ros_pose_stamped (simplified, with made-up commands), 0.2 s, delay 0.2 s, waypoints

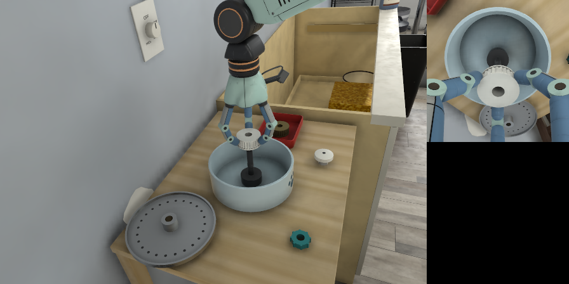R 471 5 985, 0 1 -100, -45 89 0, 47, tips 0 -31 146, 28 16 146, -28 16 146. Base. Camera 186 500 1373, 51 -65 -57, -83 -54 -13
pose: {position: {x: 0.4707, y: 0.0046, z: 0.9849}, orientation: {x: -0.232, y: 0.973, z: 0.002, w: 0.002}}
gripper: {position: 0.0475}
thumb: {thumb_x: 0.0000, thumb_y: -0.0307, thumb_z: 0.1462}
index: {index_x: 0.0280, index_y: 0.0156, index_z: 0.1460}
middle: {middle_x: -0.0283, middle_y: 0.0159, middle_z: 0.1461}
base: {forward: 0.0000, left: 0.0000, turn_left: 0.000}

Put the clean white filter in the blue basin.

pose: {position: {x: 0.4708, y: 0.0035, z: 0.9819}, orientation: {x: -0.236, y: 0.972, z: 0.000, w: 0.002}}
gripper: {position: 0.0337}
thumb: {thumb_x: 0.0000, thumb_y: -0.0150, thumb_z: 0.1407}
index: {index_x: 0.0080, index_y: 0.0038, index_z: 0.1376}
middle: {middle_x: -0.0077, middle_y: 0.0041, middle_z: 0.1380}
base: {forward: -0.0006, left: -0.0001, turn_left: 0.000}
